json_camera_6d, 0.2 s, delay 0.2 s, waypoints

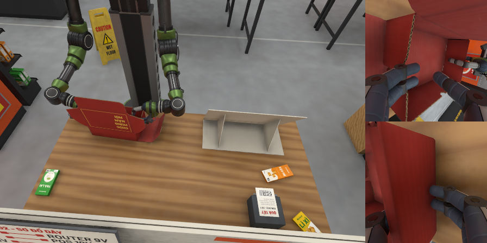R -469 -9 1157, 53 62 58, -84 26 48, 16, tips 0 -19 144, 12 14 144, -12 14 144. L -240 -15 1089, -77 41 49, -64 -52 -56, 20, tips 0 19 145, 12 -18 146, -12 -18 146. Base. Camera 955, 2 -61 -80
{"right": {"position": [-0.469, -0.009, 1.157], "rotation": [-0.142, 0.738, -0.659, -0.839, 0.264, 0.476], "gripper": 0.016, "thumb": [0.000, -0.019, 0.144], "index": [0.012, 0.014, 0.144], "middle": [-0.012, 0.014, 0.144]}, "left": {"position": [-0.240, -0.015, 1.089], "rotation": [-0.030, 0.746, -0.665, -0.641, -0.525, -0.560], "gripper": 0.020, "thumb": [0.000, 0.019, 0.145], "index": [0.012, -0.018, 0.146], "middle": [-0.012, -0.018, 0.146]}, "base": [0.000, 0.000, 0.000]}

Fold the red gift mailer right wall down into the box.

{"right": {"position": [-0.470, 0.002, 1.171], "rotation": [-0.142, 0.738, -0.660, -0.833, 0.271, 0.483], "gripper": 0.000, "thumb": [0.000, 0.004, 0.133], "index": [0.012, 0.000, 0.139], "middle": [-0.012, 0.000, 0.139]}, "left": {"position": [-0.241, -0.014, 1.094], "rotation": [-0.035, 0.751, -0.659, -0.638, -0.524, -0.563], "gripper": 0.027, "thumb": [0.000, 0.019, 0.146], "index": [0.012, -0.024, 0.148], "middle": [-0.012, -0.027, 0.149]}, "base": [0.001, -0.001, 0.000]}
